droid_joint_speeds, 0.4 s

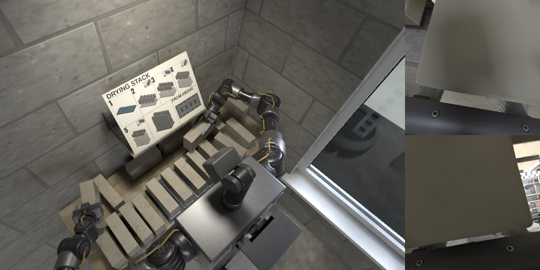R joints 68 56 -68 85 -72 41 23, 509 -282 915, -13 83 -54, -99 -16 0, 60. L joints 59 79 -80 127 -16 -30 89, 534 359 917, 78 -29 -56, 35 94 -1, 60. Torso joints 694. Base. Camera -63 297 2068, 38 -41 -83, -67 -74 5

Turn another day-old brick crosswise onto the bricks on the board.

[-0.42, 0.34, 0.24, 1.04, 0.56, -0.34, 0.73, 0.55, -0.03, -0.12, -0.02, 0.25, -0.07, 0.21, -0.30, 0.54, 0.001, 0.000, 0.000, 0.000]
